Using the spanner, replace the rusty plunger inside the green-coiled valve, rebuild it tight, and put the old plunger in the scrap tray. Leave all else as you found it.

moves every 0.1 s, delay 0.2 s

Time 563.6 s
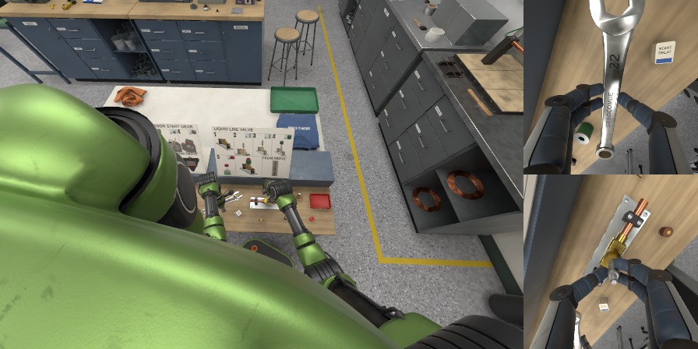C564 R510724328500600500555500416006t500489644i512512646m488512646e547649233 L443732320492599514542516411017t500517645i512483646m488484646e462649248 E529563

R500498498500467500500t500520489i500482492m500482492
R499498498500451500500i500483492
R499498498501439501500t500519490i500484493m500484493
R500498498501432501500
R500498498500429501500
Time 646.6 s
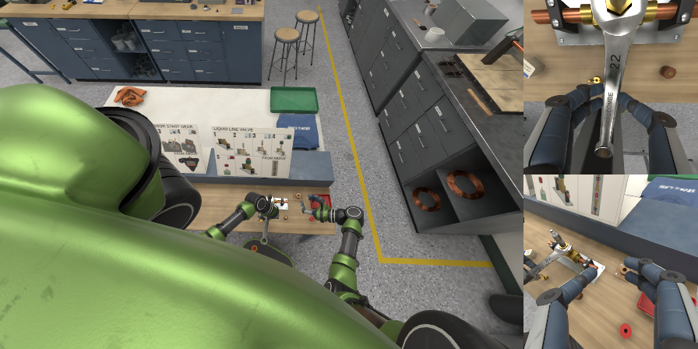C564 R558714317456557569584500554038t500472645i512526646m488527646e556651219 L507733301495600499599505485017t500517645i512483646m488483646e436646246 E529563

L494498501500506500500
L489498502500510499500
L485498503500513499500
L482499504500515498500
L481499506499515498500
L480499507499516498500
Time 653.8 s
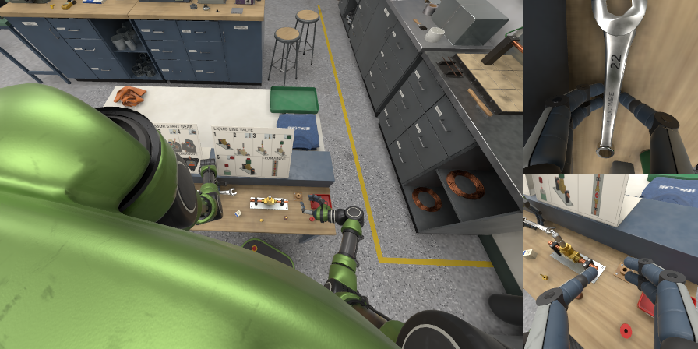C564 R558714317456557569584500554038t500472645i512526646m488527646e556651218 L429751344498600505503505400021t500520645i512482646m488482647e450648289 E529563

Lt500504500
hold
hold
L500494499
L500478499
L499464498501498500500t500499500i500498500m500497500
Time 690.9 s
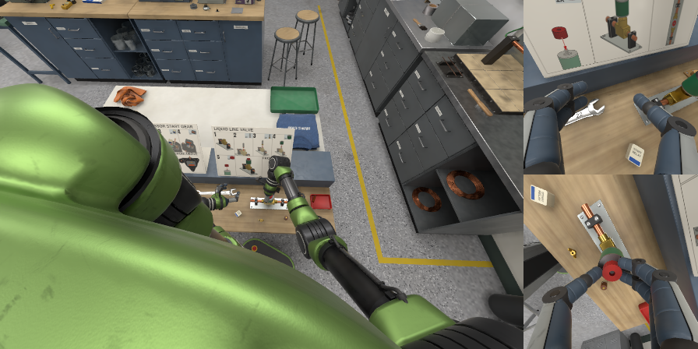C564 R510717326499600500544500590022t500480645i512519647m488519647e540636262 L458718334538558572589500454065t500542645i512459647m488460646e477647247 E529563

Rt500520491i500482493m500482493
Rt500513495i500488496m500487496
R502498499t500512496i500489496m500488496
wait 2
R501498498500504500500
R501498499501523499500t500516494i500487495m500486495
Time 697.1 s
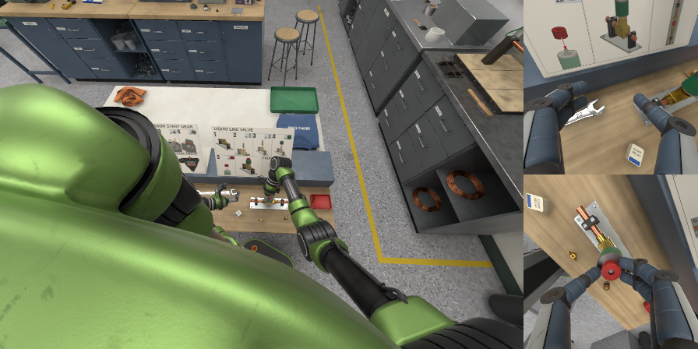C564 R510717326500600501549499587024t500478645i512520646m488519647e541637261 L458718334538558572589500454065t500542645i512459647m488460646e476647247 E529563

Rt500515493i500487495m500487495
R500500499500500500500t500519491i500484493m500484493
R500499499t500516493i500486495m500486495
R500499499500509500500t500516494i500485495m500486495
R500499499501530500500t500517493i500484494m500485494
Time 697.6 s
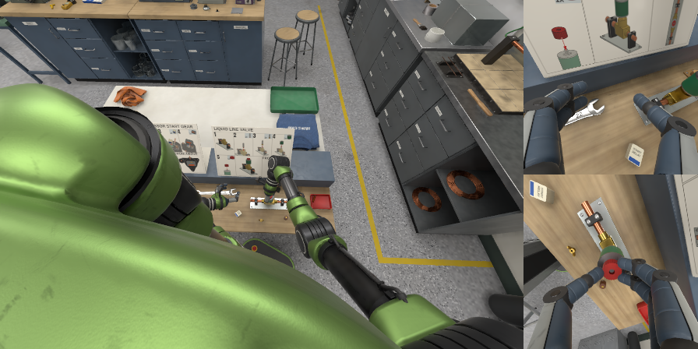C564 R510717326500600500543500590018t500482644i512518646m488516646e540636262 L458717334538558572589500454065t500542645i512459647m488460646e476647247 E529563

R500499500501551500500
R500499500501565501500
R500499500500570501500
R500499500500572501500t500517493i500486495m500487495
R500499500500572501500
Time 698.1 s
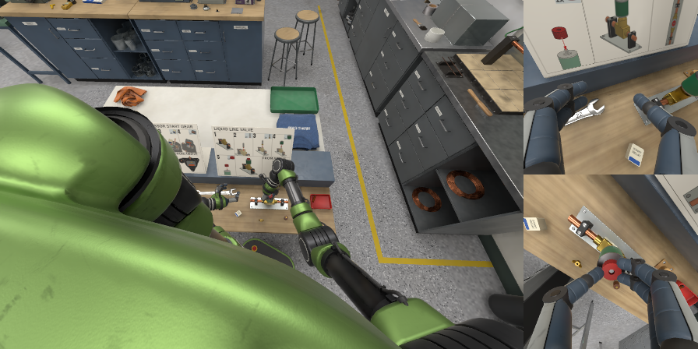C564 R510718327501600501579499561017t500482644i512517646m488515646e544641256 L458717334538558572589500454065t500542645i512459647m488460646e476647248 E529563

R500499500501572501500
R501499500502571501500
R501499500502568501500
R501499500502562501500t500512496i500489497m500490497
R500499500502542501500t500504499i500496499m500497499
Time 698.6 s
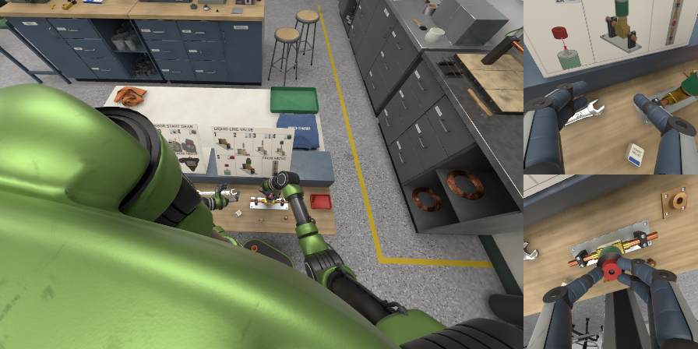C564 R510718327501600499593498463017t500482644i512517646m488515646e547647238 L458717334538558572589500454065t500542645i512459647m488460646e476647248 E529563

R500499500502518500500t500499500i500501500m500501500
R500499500501487500500t500498500i500502500m500502500
R500500499500463500500t500497500i500503500m500503500
R500500499500445500500
R499500499500435500500t500498500
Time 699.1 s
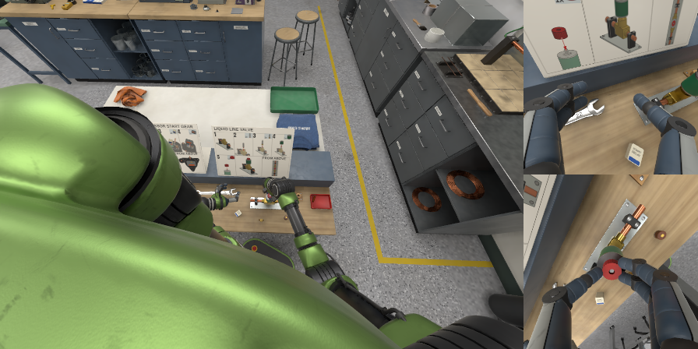C564 R510717327500600500564500423021t500480645i512519646m488518646e548649233 L458717334538558572589500454065t500542645i512459647m488460646e476647248 E529563

R499499499500430501500
R499498498500429501500
R499498498500428501500i500501500m500501500
R500498498499428501500t500500501i500499500m500499500
R500499498499428500500t500503501i500495500m500497500
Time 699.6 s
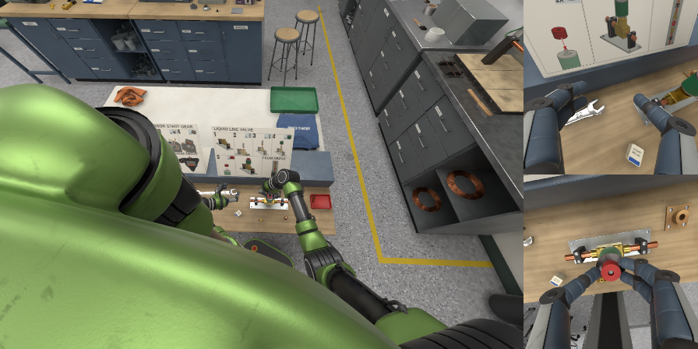C564 R510718327501600501600499501026t500477645i512521646m488520646e546646244 L458717334538558572589500454065t500542645i512459647m488460646e476647247 E529563

R501498497498429500500i500495500
R501498497498445500500t500505500
R500498497498468500500t500504498i500498499m500498499
Rt500510496i500494497m500492497
Rt500514493i500489495m500487495
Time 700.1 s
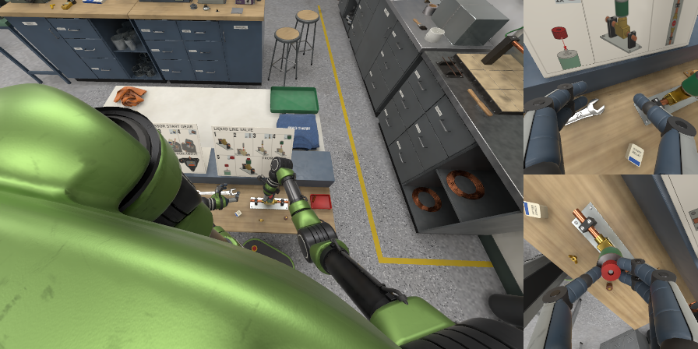C564 R510718327500600501554499584021t500479646i512517647m488518647e541638260 L458717334538558572589500454065t500542645i512459647m488460646e476647247 E529563

Rt500512495i500490496m500488496
Rt500511496i500491497
R500498499500506500500t500511496i500490497m500488496
R500498499500527500500
R500498499501549500500
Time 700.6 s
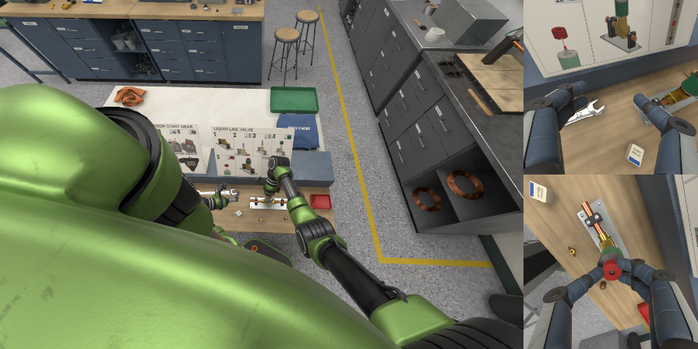C564 R510718326500600500544500590018t500482644i512516646m488517646e540636262 L458717334538558572589500454065t500542645i512459647m488460646e476647247 E529563

R500498499501564500500i500491497
R500498499500570501500
R500498500500571501500
R500498500500572501500
R500498500501572501500t500514495i500490496m500487495
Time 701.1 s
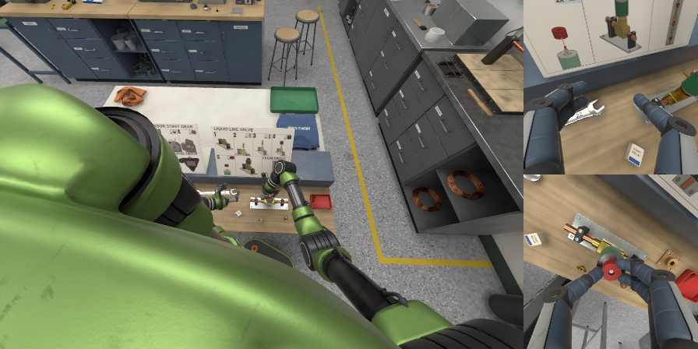C564 R510718327501600501589499545017t500482644i512515646m488516646e545642252 L458717334538558572589500454065t500542645i512459647m488460646e476647247 E529563

R500498500501571501500t500516494i500489496m500486495
R500498500501568501500
R500498500502563501500t500512496i500491497m500489496
R500498500502545501500t500505499i500497499m500496499
R500498500502521501500t500499500i500501500m500501500
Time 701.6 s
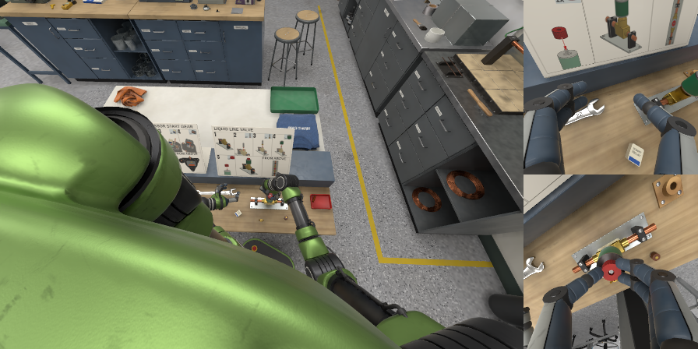C564 R511718327501600499585498447017t500482644i512515646m488516646e548648236 L458717334538558572589500454065t500542645i512459647m488460646e476647248 E529563

R500498500501490500500t500498500i500502500m500502500
R500499499500464500500t500497500i500503500m500503500
R499499499500446500500t500497500i500503500
R499500498500436500500
R499500498500431501500
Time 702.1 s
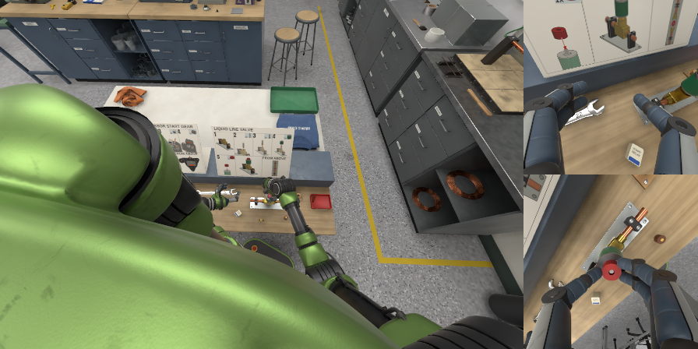C564 R511718327501600500571499430022t500479645i512518646m488519647e548649234 L458717334538558572589500454065t500542645i512459647m488460646e476647248 E529563

R499499498500429501500i500502500m500502500
R499498498499428501500i500503500m500503500
R499498497499428501500t500499501i500500501m500499500
R500498497499428501500t500503501i500496501m500495500
R500499497498429500500i500496500
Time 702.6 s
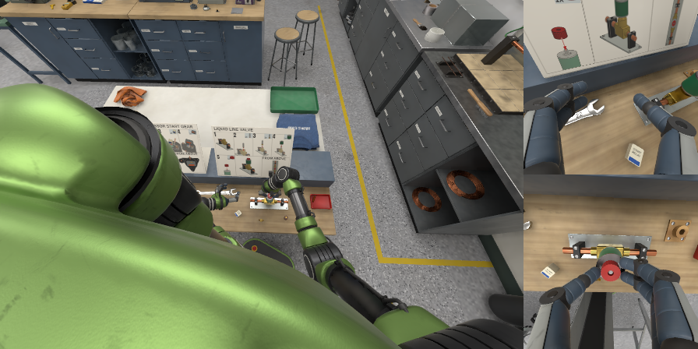C564 R510718327501600501598498519027t500477645i512521646m488522647e546644247 L458717334538558572589500454065t500542645i512459647m488460646e476647248 E529563

R501498497498443500500t500505500i500496500
R500498497498465500500t500506498i500495498m500496499
Rt500514494i500490496m500491496
Rm500490496
Rt500510496i500491497m500492497
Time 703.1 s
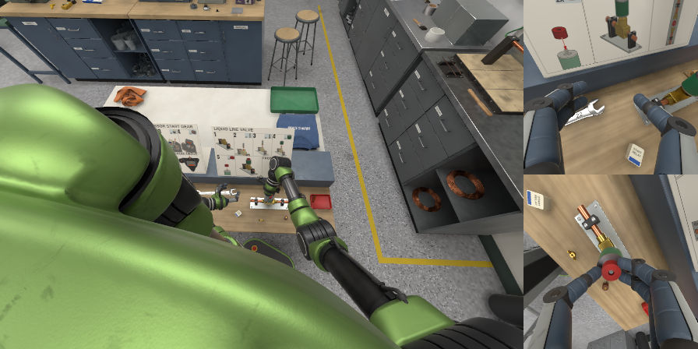C564 R510718326500600501547500588021t500480646i512518647m488518647e541637261 L458718334538558572589500454065t500542645i512459647m488460646e477647247 E529563

Ri500490497m500491497
R501498498500505499500t500511496
R500499499500525499500m500490497
R500499499500547500500
R500499499500563500500t500512496i500489497
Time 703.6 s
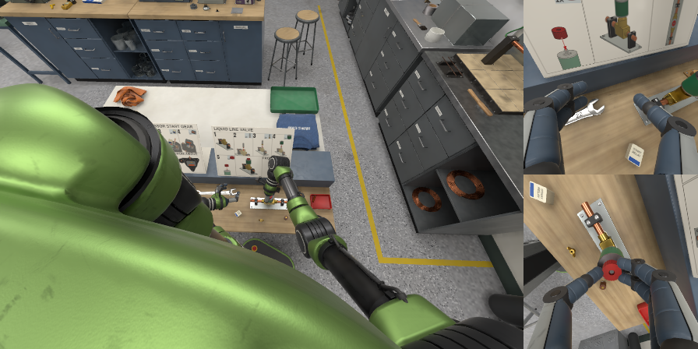C564 R510718326500600500545500590019t500481645i512517646m488517646e540636262 L458717334538558572589500454065t500542645i512459647m488460646e476647247 E529563

R500498499501570501500t500511496i500491497m500491497
R500498499501572501500t500513495i500490496m500490496
R500499499501572501500t500514495i500489496m500489496
R500499500501572501500t500515495i500488496m500488496
R500499500501572501500
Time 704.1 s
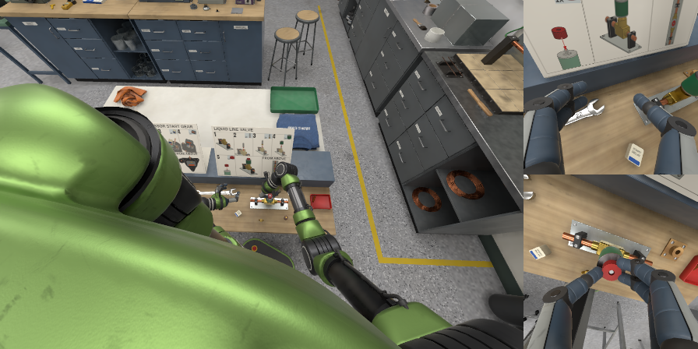C564 R510718327501600500596499528019t500481645i512516646m488516646e545644249 L458717334538558572589500454065t500542645i512459647m488460646e476647248 E529563

R501499500501569501500t500514495
R501498500502565501500t500512496i500490497m500491497
R500498500502547501500t500505499i500496499m500496499
R499498500502524501500t500499500i500501500m500501500
R499498499502493500500t500498500i500502500m500502500
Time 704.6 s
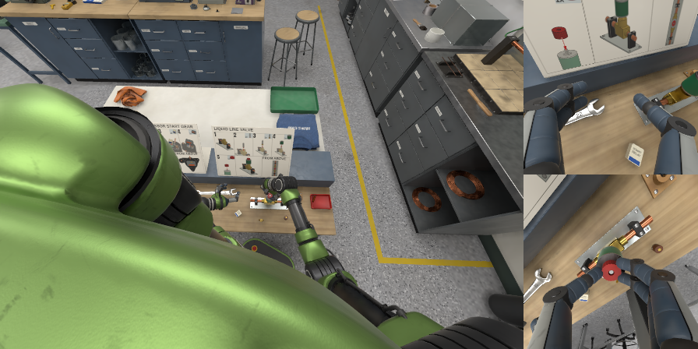C564 R511718327501600498575498433018t500481645i512516646m488516646e548648235 L458717334538558572589500454065t500542645i512459647m488460646e476647248 E529563

R499499499501466500500t500497500i500503500m500503500
R500499499501447500500t500497499i500503499m500503499
R500499499500436500500
R499499498500431501500t500499500i500503500m500504500
R499499499500429501500i500503500
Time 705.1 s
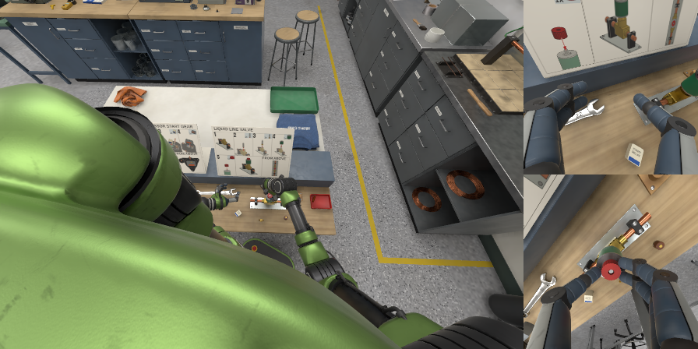C564 R510718327501600500581499441025t500477645i512520647m488519647e548648235 L458717334538558572589500454065t500542645i512459647m488460646e476647248 E529563

R499499498500429501500t500499501
R500499498499429501500
R500498497499428500500t500504500i500496500m500495500
R500498497499428500500t500505500m500495500
R500498497498441500500t500505500m500495500
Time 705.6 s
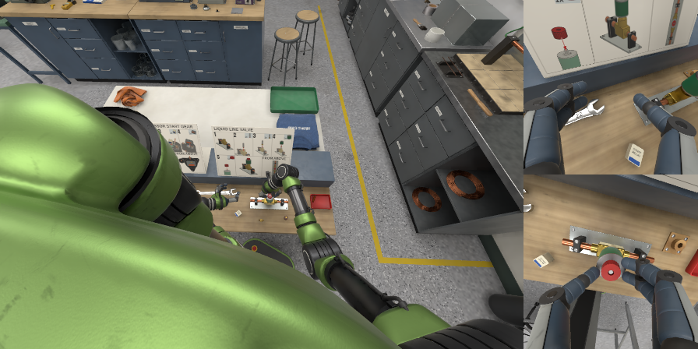C564 R510718327501600502593499537030t500476645i512523646m488523646e545643250 L458717334538558572589500454065t500542645i512459647m488460646e476647247 E529563

R501498497498463500500t500502500i500499500m500499500
Rt500507497i500496498m500495498
R501499498t500515493i500489496m500488495
Rt500518492i500487495m500485494
Rt500513495i500490497m500488496
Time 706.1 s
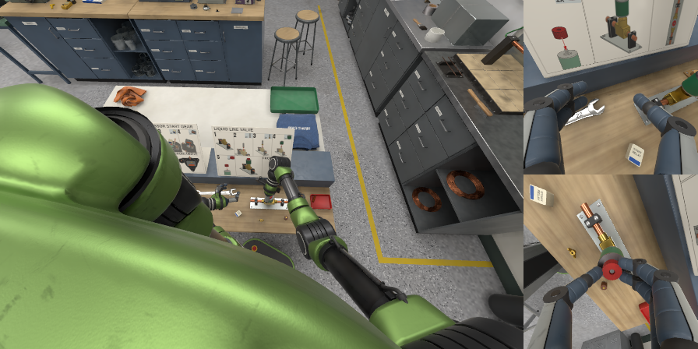C564 R511718326499600501545500589021t500481645i512519646m488519647e541637262 L458718334538558572589500454065t500542645i512459647m488460646e477647247 E529563

R500498499500504499500t500514495i500489497m500488496
R500499500500523499500
R500499500500545500500t500515494i500489496m500487495
R500499500500562500500
R500499500501569501500t500517493i500489496m500486495
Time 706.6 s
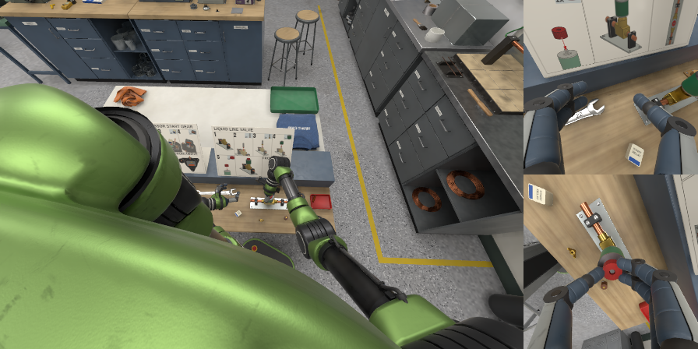C564 R510718326500600500550500587017t500483644i512517645m488517646e541637261 L458717334538558572589500454065t500542645i512459647m488460646e476647247 E529563

R500499500501572501500t500518493i500488496m500485495
R500499500501572501500t500520491i500486495m500484494
R501499500500572501500t500519491i500487495
R501499500501572501500t500518492m500485494
R501499500501570501500t500517493i500488496m500486495
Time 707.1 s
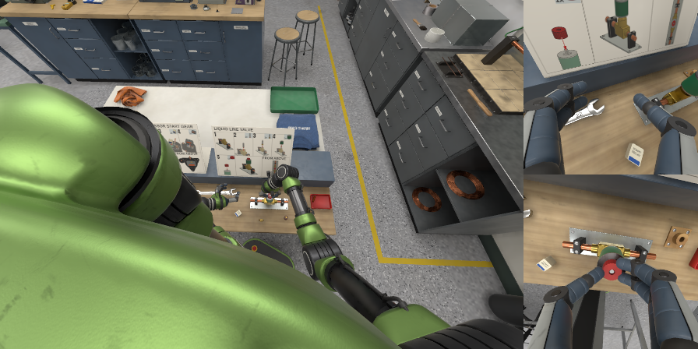C564 R510718327501600500600499510017t500483644i512516645m488517646e546645246 L458717334538558572589500454065t500542645i512459647m488460646e476647248 E529563

R501499500502566501500t500516493i500489496m500487495
R501498500502549501500t500507497i500495498m500494498
Rt500499500i500501500m500501500
R500498499502496500500t500498500i500502500m500502500
R500499499501468500500t500498500i500503500m500503500
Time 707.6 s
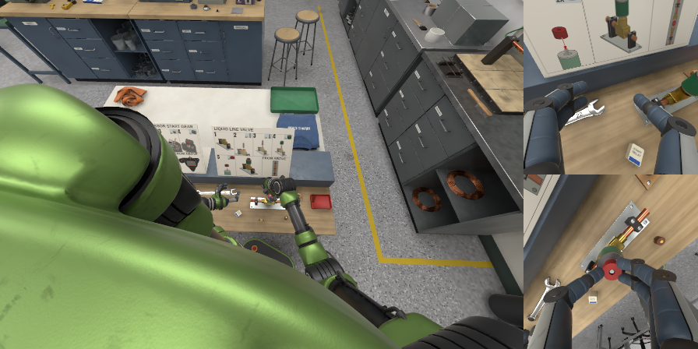C564 R511718327500600499565499424017t500482644i512516645m488517646e548649233 L458717334538558572589500454065t500542645i512459647m488460646e476647248 E529563

R500499499500448500500t500498500i500503500
R499499499500437500500i500502500m500502500
R499499498500432501500
R499499498501429501500
R499499498500429501500
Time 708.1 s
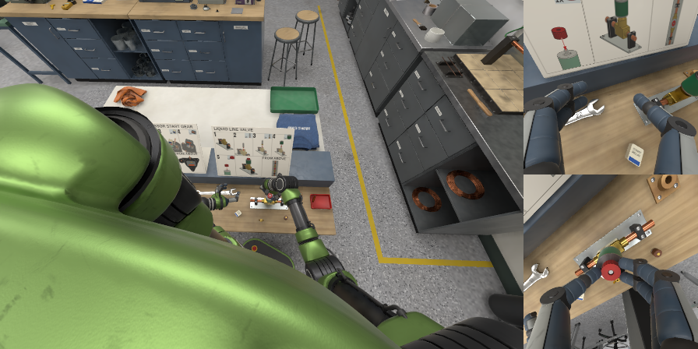C564 R510718327501600499590499456025t500478645i512520646m488520646e547648237 L458717334538558572589500454065t500542645i512459647m488460646e476647248 E529563

R500499498500428501500i500501500m500501500
R500498498499428500500t500498501i500497501m500496500
R501498498499428500500
R500498498498439500500
R500498497498461500500t500500501i500501500m500501500
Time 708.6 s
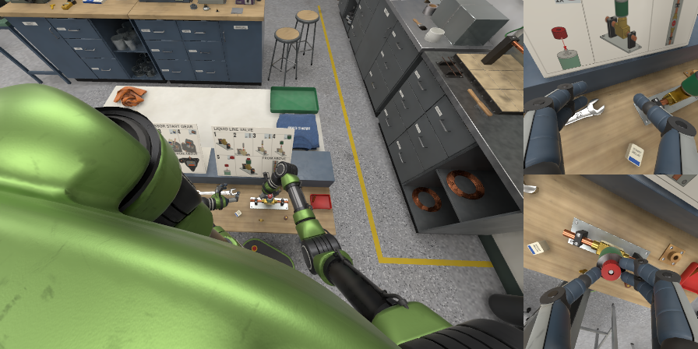C564 R510718327500600502584499554026t500478645i512520646m488521646e544642253 L458717334538558572589500454065t500542645i512459647m488460646e476647247 E529563

Rt500508498i500495499m500496499
Rt500519493i500487495m500487495
Rt500527487i500478491m500479491
Rt500527486i500476489m500477490
R501499499500502499500i500476489m500477490
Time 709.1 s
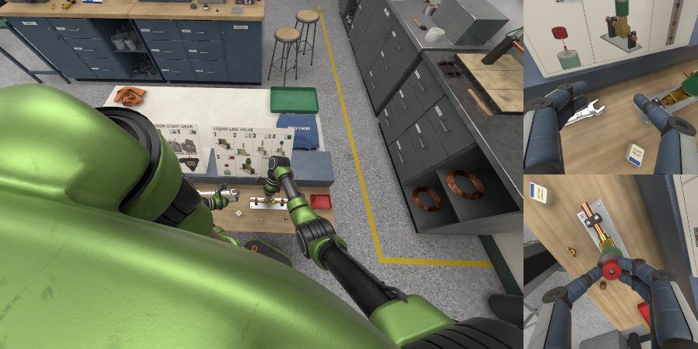C564 R510718326500600500544500590019t500481644i512518646m488517646e540636262 L458717334538558572589500454065t500542645i512459647m488460646e476647247 E529563

R501499499500517500500
R500499499500536500500
R500499499500551500500
R500499499500558500500
R500499500500560501500
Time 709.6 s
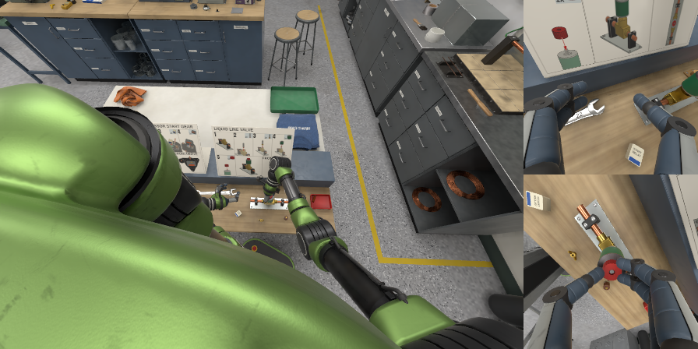C564 R510718326500600500558500582016t500483643i512516646m488516645e542638260 L458717334538558572589500454065t500542645i512459647m488460646e477647247 E529563

R500499500501561501500
R500499500501561501500
R500499500501561501500
R501499500501561501500
R501499500501560501500
